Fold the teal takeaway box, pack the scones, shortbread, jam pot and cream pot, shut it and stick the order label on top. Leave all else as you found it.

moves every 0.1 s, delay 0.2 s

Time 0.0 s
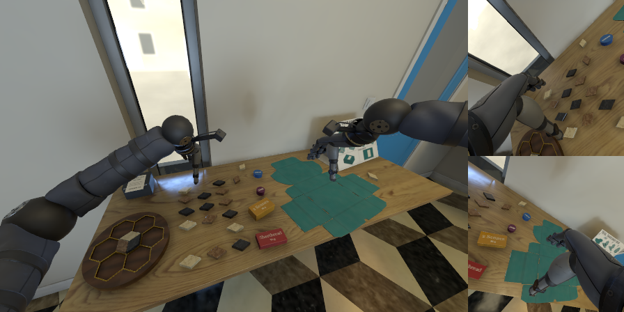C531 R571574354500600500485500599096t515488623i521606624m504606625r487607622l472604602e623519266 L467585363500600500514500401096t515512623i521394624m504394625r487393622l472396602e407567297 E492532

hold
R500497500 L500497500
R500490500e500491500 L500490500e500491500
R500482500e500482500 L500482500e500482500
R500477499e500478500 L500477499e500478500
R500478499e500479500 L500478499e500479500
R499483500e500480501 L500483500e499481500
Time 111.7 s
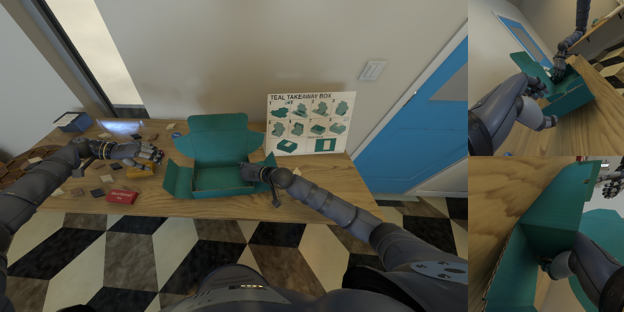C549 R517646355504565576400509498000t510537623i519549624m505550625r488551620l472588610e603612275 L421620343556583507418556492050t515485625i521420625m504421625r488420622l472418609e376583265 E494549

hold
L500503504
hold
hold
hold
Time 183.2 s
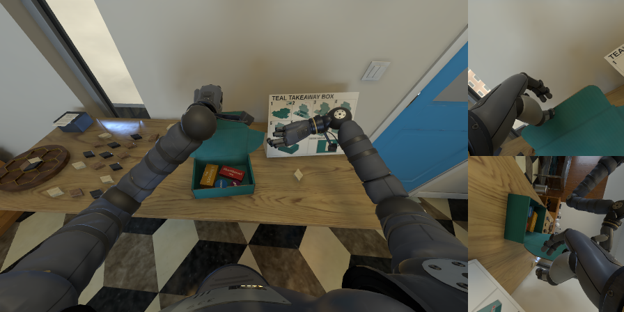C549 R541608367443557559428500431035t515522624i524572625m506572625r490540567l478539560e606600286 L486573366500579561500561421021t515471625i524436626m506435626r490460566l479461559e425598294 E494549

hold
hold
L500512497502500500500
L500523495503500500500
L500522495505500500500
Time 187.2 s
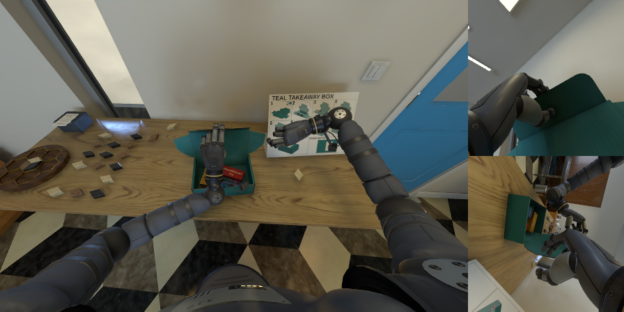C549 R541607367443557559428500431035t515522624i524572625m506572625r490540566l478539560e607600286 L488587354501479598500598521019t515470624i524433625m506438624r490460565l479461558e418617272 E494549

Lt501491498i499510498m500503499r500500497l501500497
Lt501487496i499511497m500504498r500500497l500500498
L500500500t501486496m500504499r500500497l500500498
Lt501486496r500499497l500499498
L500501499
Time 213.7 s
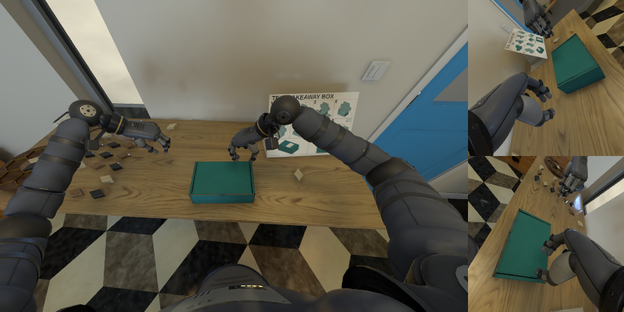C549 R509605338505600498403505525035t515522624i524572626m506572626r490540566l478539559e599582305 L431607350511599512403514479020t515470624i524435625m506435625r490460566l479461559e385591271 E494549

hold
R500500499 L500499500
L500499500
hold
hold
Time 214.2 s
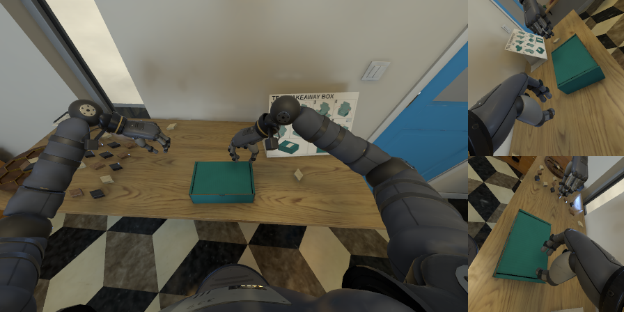C549 R509605338505600498403505525035t515522624i524572626m506572626r490540566l478539559e599582305 L431607350512599512403514480020t515470624i524435625m506435625r490460566l479461559e385591271 E494549

hold
B500500504
B500500510
B500500518
B500500526
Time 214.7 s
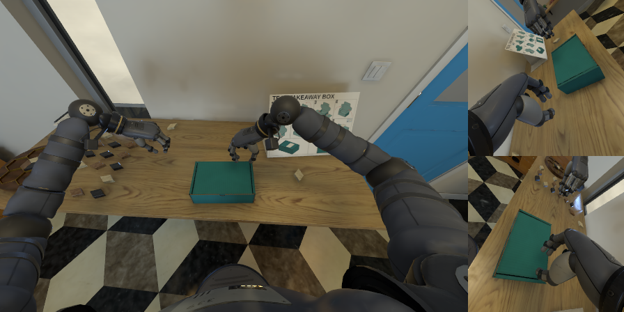C549 R509605338505600498403505525035t515522624i524572626m506572626r490540566l478539559e599582305 L431606350512599512403514480020t515470624i524435625m506435625r490460566l479461559e385591272 E494549

R498500499 L499500499 B500500534
B500500540
L499500499 B500500546
B500500552
B500500557
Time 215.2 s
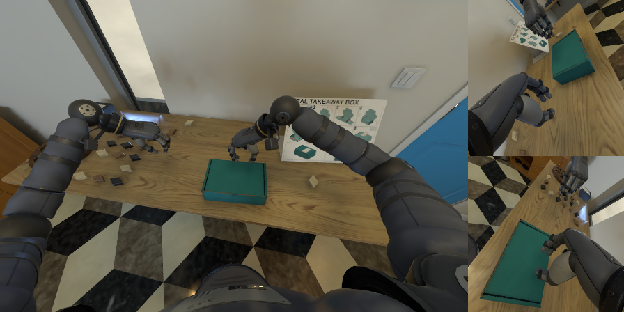C549 R509605338505600498403505525035t515522624i524572626m506572626r490540566l478539559e600582303 L431606349512599512403514480020t515470624i524435625m506435625r490460566l479461559e386591273 E494549

R499500500500499500500 B500500562
L499500500 B499500567
B499500572
R499499499 L499499499 B500500575
B500500578
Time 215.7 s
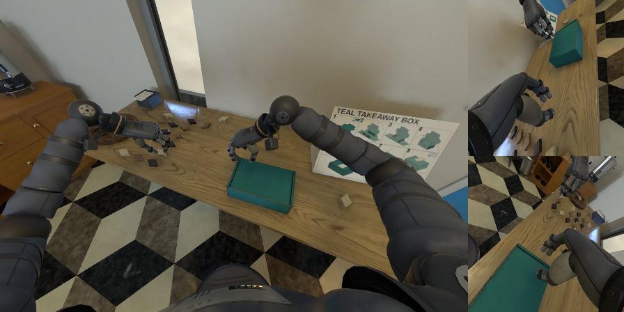C549 R508606338505600498403505524035t515522624i524572626m506572626r490540566l478539559e601582302 L431607349512599512403514480020t515470624i524435625m506435625r490460566l479461559e387591274 E494549

B500500580
B500500582
L500500499 B500500582
B499500582
B499500582
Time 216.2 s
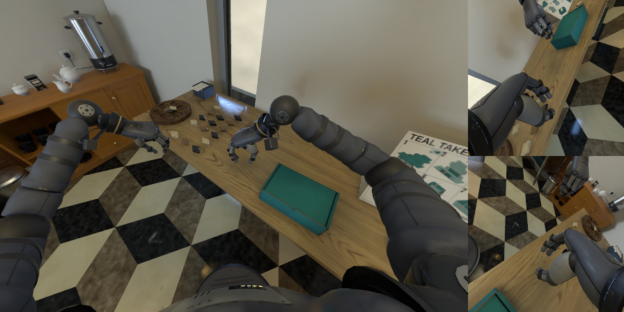C549 R508605338505600498403505524035t515522624i524572626m506572626r490540566l478539559e601582302 L431606349512599512403514480020t515470624i524435625m506435625r490460566l479461559e387591275 E494549

B500500582
B500500580
B500500577
B499500573
B499500570
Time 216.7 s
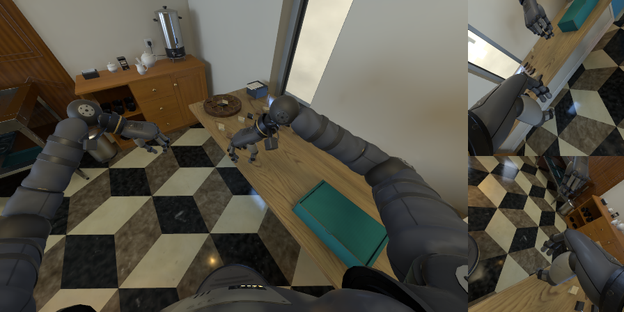C549 R508605338505600498403506524035t515522624i524572626m506572626r490540566l478539559e601582302 L431606349512599512403514480020t515470624i524435625m506435625r490460566l479461559e387591274 E494549

L501499499 B500500565
B500500561
B500500555
R501500500 B500500549
B500500542
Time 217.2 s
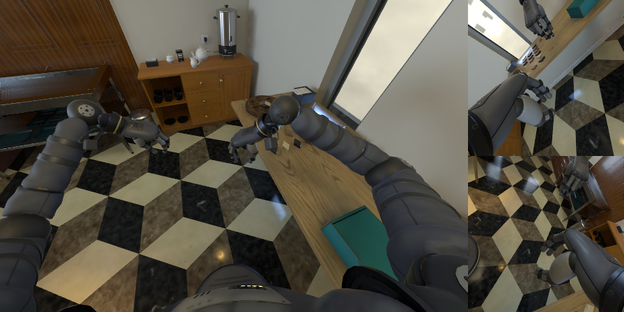C549 R508605338505600498403506524035t515522624i524572626m506572626r490540566l478539559e600582303 L431606349512599512403514480020t515470624i524435625m506435625r490460566l479461559e386591274 E494549

L501500500 B500500536
R502500500 L502500500 B500500530
B499501522
B499501514
L502499500 B500501507
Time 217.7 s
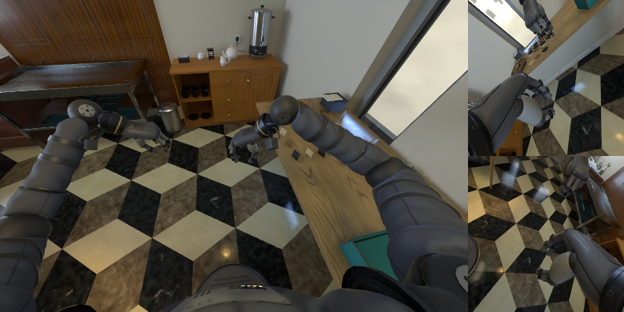C549 R509605338505600498403506524035t515522624i524572626m506572626r490540566l478539559e600582305 L431607349512599512403514480020t515470624i524435625m506435625r490460566l479461559e386591272 E494549

B502501503
R501500500500501500500 B507501500
B514500499
L499501502499500500500 B521500497
B528500496
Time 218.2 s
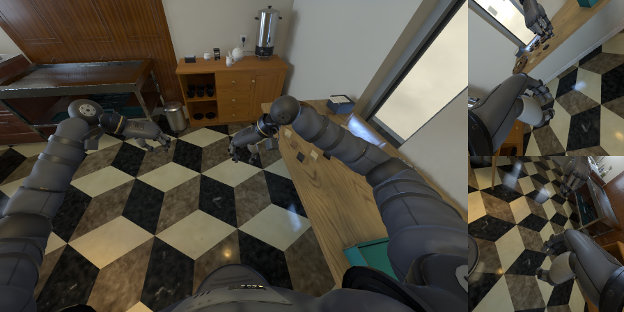C549 R509605338505600499403505525035t515522624i524572626m506572626r490540566l478539559e599582305 L431606350512599512403514480020t515470624i524435625m506435625r490460566l479461559e385591272 E494549

B534500496
B540500496
B545500496
B551500497
B555500497
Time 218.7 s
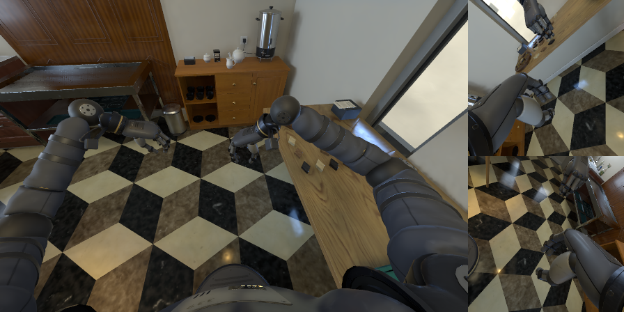C549 R509605338505600499403505525035t515522624i524572626m506572626r490540566l478539559e599582303 L431606350512599511403514480020t515470624i524435625m506435625r490460566l479461559e386591270 E494549

B559500497
B563500497
B566499497
B568499497
B569499499
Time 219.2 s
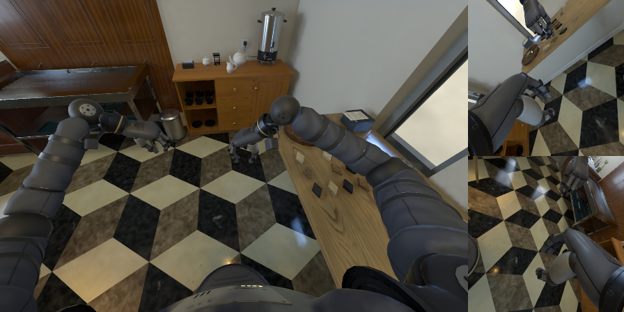C549 R509605338505600499403505525035t515522624i524572626m506572626r490540566l478539559e599582302 L431606350512599511403514480020t515470624i524435625m506435625r490460566l479461559e386591268 E494549

B570500500
B571500500
B570499499
B568499498
B566500500
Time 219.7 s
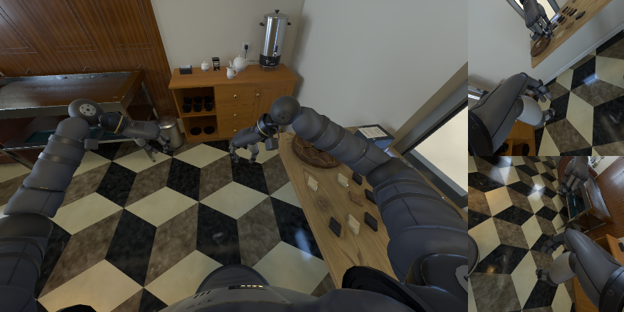C549 R509605338505600498403506525035t515522624i524572626m506572626r490540566l478539559e599582301 L431606350512599511403514480020t515470624i524435625m506435625r490460566l479461559e386591268 E494549

B564500502
B561500500
B557500499
B552500499
B547500499
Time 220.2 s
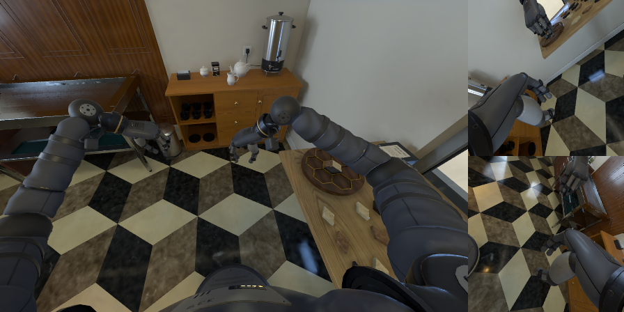C549 R509605337505600498403506525035t515522624i524572626m506572626r490540566l478539559e599582302 L431606349512599511403514480020t515470624i524435625m506435625r490460566l479461559e386591268 E494549

B542500500
B536500500
B530500500
B524500500
B517500500
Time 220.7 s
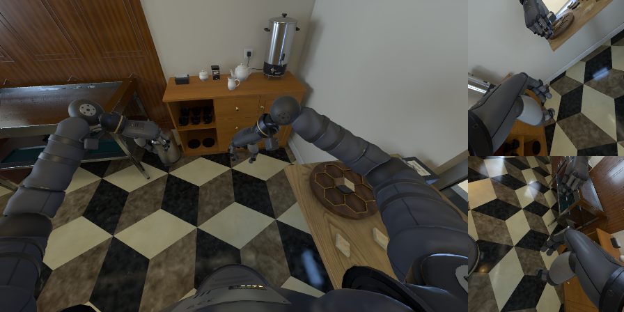C549 R509605337505600498403506525035t515522624i524572626m506572626r490540566l478539559e599582303 L431607349512599511403514480020t515470624i524435625m506435625r490460566l479461559e386591269 E494549

B509500500
hold
hold
hold
hold
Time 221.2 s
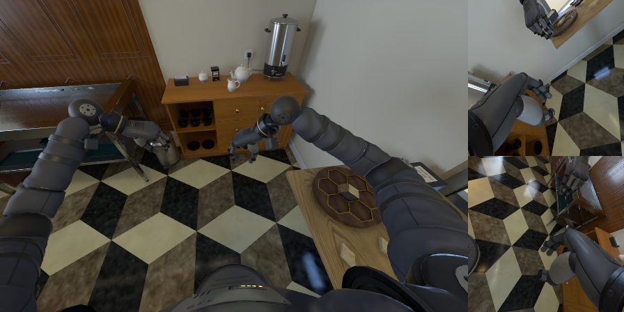C549 R509605337505600498403506525035t515522624i524572626m506572626r490540566l478539559e599582305 L431606349512599511403514480020t515470624i524435625m506435625r490460566l479461559e385591271 E494549

hold
hold
hold
hold
E497498
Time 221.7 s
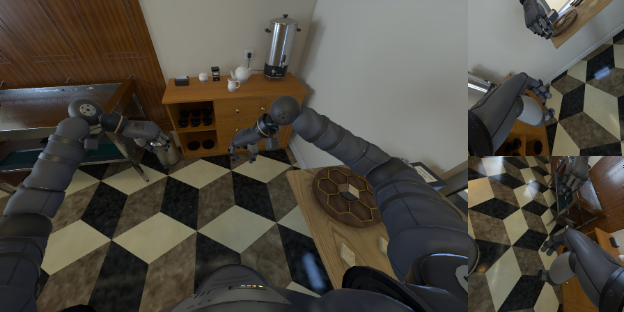C549 R509605337505600498403506525035t515522624i524572626m506572626r490540566l478539559e599582305 L431606349512599511403514480020t515470624i524435625m506435625r490460566l479461559e385591271 E494549

E479491
E449477
E415462
E387449
E369441
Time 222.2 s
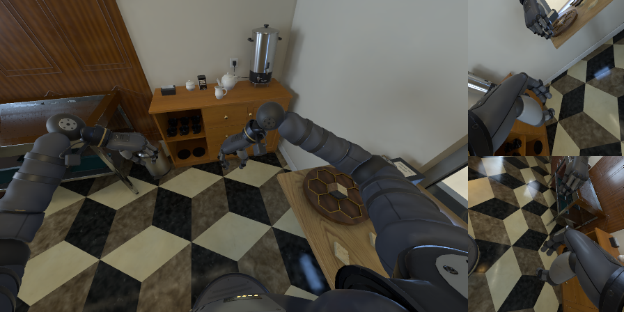C546 R495607337505600499401506513035t515522624i524572626m506572626r490540566l478539559e589583316 L417608339510599513406514468020t515470624i524435625m506435625r490460566l479461559e381592256 E487546

E365439
E374444
E398454
E432469
hold
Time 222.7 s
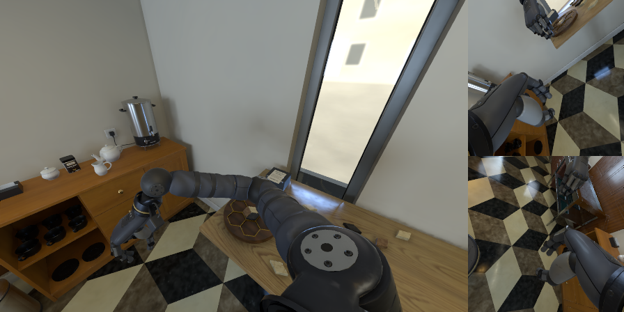C527 R425614303505600503418506443035t515522624i524572626m506572626r490540566l478539559e508591350 L365615252499599516452514413020t515470624i524435625m506435625r490460566l479461559e394599166 E445527

hold
hold
hold
hold
hold
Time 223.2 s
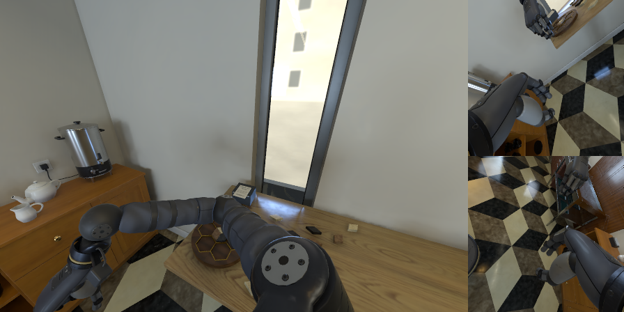C523 R416615293504600504425506434035t515522624i524572626m506572626r490540566l478539559e493592350 L363616235497599516463514408020t515470624i524435625m506435625r490460566l479461559e402601153 E438524

R500501502500501501500
R501505515503507504500
R502511531506515507500
R503516545507522510500
R503518552509525512500
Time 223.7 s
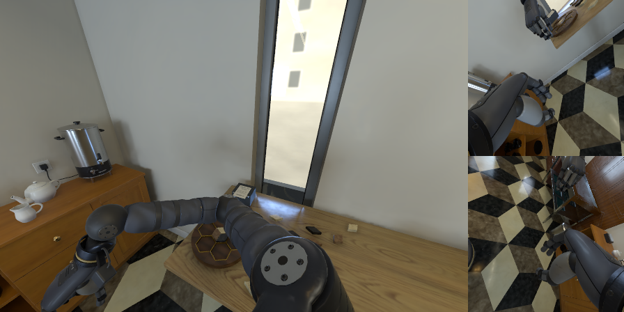C523 R416618300499600508418504443035t515522624i524572626m506572626r490540566l478539559e499593352 L363616235497599516463514408020t515470624i524435625m506435625r490460566l479461559e403601154 E437524

R505519555510526512500
R507517555510527513500
R510515555510527513500
R514512555510527513500
R518510555510527513500
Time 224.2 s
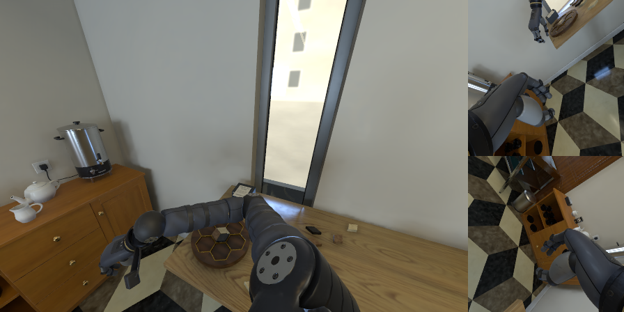C523 R418626327486595526402490484035t515522624i524572626m506572626r490540566l478539559e517594355 L363616235497599516463514408020t515470624i524435625m506435625r490460566l479461559e402601153 E437524

R521508555510526512500
R524506553510526512500
R527505552510526512500
R530504550510526512500e519498497
R534504549510526512500
